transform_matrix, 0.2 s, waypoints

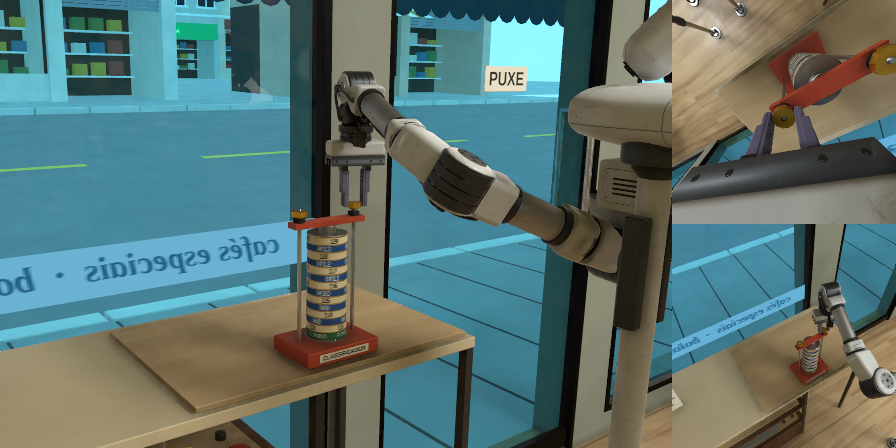R 680 267 324, 1 0 -100, 31 95 0, 29. Base. Camera -448 1136 583, 79 -58 -21, -59 -81 1
matrix: -0.949 0.314 0.007 0.680 0.314 0.949 -0.001 0.267 -0.007 0.001 -1.000 0.324; gripper: 0.029
base: 0.000 0.000 0.000

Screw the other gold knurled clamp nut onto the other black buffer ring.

matrix: -0.684 0.730 0.006 0.680 0.730 0.684 -0.004 0.267 -0.007 0.002 -1.000 0.327; gripper: 0.000
